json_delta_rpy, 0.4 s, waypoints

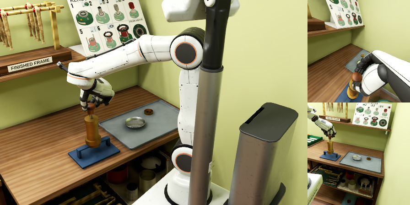R 588 -25 262, 41 -1 -91, 4 -100 3, 34, tips 21 39 176, 34 93 178, 9 96 178, -14 61 80, -31 59 72. Base. Camera -371 759 923, 54 -69 -47, -78 -62 2

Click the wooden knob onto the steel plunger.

{"arm": {"position": {"x": -0.6, "y": 0.2, "z": -3.5}, "rotation": {"roll": 0.2, "pitch": 0.0, "yaw": 0.0}, "grip": 0.14, "thumb": {"thumb_x": 1.0, "thumb_y": 12.0, "thumb_z": -3.0}, "index": {"index_x": -1.0, "index_y": -6.0, "index_z": -2.0}, "middle": {"middle_x": 0.0, "middle_y": -6.0, "middle_z": -2.0}, "ring": {"ring_x": -0.3, "ring_y": 0.3, "ring_z": 0.0}, "little": {"little_x": 0.6, "little_y": 0.0, "little_z": -0.1}}, "base": {"forward": -0.1, "left": 0.1, "turn_left": 0.0}}
